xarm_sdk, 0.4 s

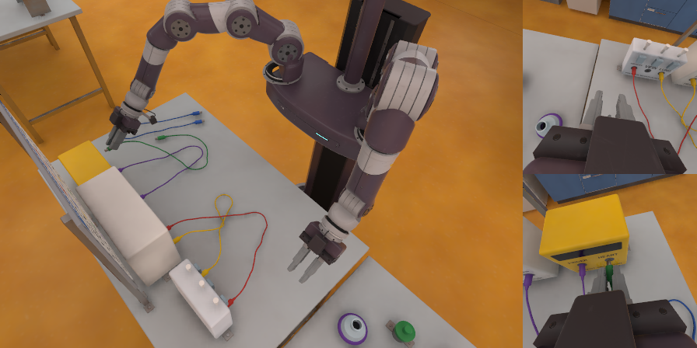R 594 -459 111, 73 0 -68, -1 -100 -1, 13. L 474 290 185, 74 0 -68, 0 -100 0, 28. Base. Camera 745 424 966, -42 -42 -80, -73 68 2
right.set_servo_cartesian([594.0, -458.7, 111.5, -179.4, -47.0, -1.3])
right.set_gripper_position(121)
left.set_servo_cartesian([473.9, 290.3, 184.6, 179.8, -47.3, 0.1])
left.set_gripper_position(251)
base.move(0.0, 0.0, 0.0)

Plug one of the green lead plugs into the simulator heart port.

right.set_servo_cartesian([596.2, -457.8, 90.0, -179.1, -47.9, -1.4])
right.set_gripper_position(0)
left.set_servo_cartesian([473.8, 290.3, 184.6, 179.8, -47.3, 0.1])
base.move(0.1, 0.0, 0.0)
